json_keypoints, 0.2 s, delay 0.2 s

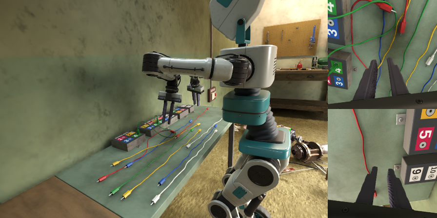R 466 -348 94, 9 -34 -93, 97 -17 16, 22. L 426 161 113, 5 32 -95, -94 -30 -15, 22. Base. Camera -111 942 450, 55 -79 -27, -83 -56 -7
{"right": {"points": [454.8, -306.6, 205.6, 445.5, -344.2, 90.1, 486.7, -351.6, 96.9]}, "left": {"points": [420.0, 123.6, 226.4, 405.6, 155.0, 109.6, 445.5, 167.9, 115.8]}, "base": [0.0, 0.0, 0.000]}

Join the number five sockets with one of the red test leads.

{"right": {"points": [446.8, -375.2, 178.6, 433.4, -441.8, 77.4, 475.6, -442.5, 81.1]}, "left": {"points": [409.7, 60.3, 190.0, 384.5, 121.4, 87.6, 426.0, 129.1, 90.7]}}
